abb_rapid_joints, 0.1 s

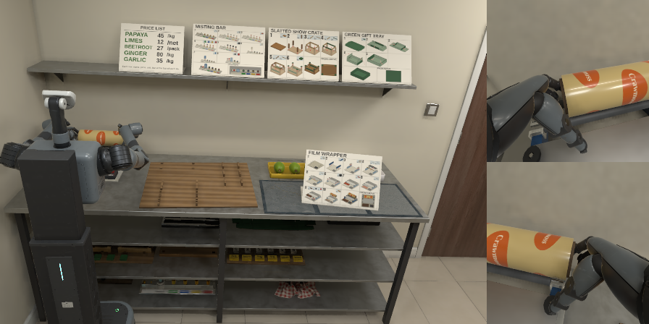R joints 57 18 -26 53 38 -47 43, 828 -92 137, 18 50 -85, 98 -15 12, 70, tips 17 -13 122, 29 104 124, 6 44 75, -13 40 67. L joints 62 23 -14 39 54 -50 15, 837 196 137, 12 -52 -85, -99 -7 -9, 73, tips 17 13 122, 29 -107 123, 6 -44 75, -13 -40 67. Torso joints 676. Base. Camera -1496 -598 1131, 90 -10 -43, -8 -100 6
T_ROB_R: MoveAbsJ [57.3,18.2,-25.9,52.9,37.6,-46.7,42.6], vmax, fine, tool0;
T_ROB_R: g_MoveTo 70.3;
T_ROB_R: Set_thumb [16.7,-12.8,121.9];
T_ROB_R: Set_index [28.9,104.0,124.1];
T_ROB_R: Set_middle [5.6,43.9,75.3];
T_ROB_R: Set_ring [-13.1,40.4,66.7];
T_ROB_L: MoveAbsJ [62.4,22.9,-14.2,38.8,53.9,-50.4,14.6], vmax, fine, tool0;
T_ROB_L: g_MoveTo 72.7;
T_ROB_L: Set_thumb [17.2,13.4,121.7];
T_ROB_L: Set_index [29.2,-107.4,122.9];
T_ROB_L: Set_middle [5.6,-44.1,75.4];
T_ROB_L: Set_ring [-13.1,-40.0,66.6];
Set_torso [676.1];
Set_base [0.0,0.0,0.0];

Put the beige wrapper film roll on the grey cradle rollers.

T_ROB_R: MoveAbsJ [56.7,17.9,-26.2,53.2,37.1,-45.8,42.4], vmax, fine, tool0;
T_ROB_R: g_MoveTo 71.6;
T_ROB_R: Set_thumb [16.7,-12.2,121.7];
T_ROB_R: Set_index [29.7,110.3,121.0];
T_ROB_R: Set_middle [5.6,43.9,75.2];
T_ROB_R: Set_ring [-13.0,40.6,66.6];
T_ROB_L: MoveAbsJ [61.8,22.7,-14.3,39.4,54.0,-49.5,13.5], vmax, fine, tool0;
T_ROB_L: g_MoveTo 73.0;
T_ROB_L: Set_thumb [17.3,13.4,121.9];
T_ROB_L: Set_index [30.2,-111.7,120.7];
T_ROB_L: Set_middle [5.6,-44.1,75.3];
T_ROB_L: Set_ring [-13.2,-40.0,66.7];
Set_base [0.2,0.0,0.0];
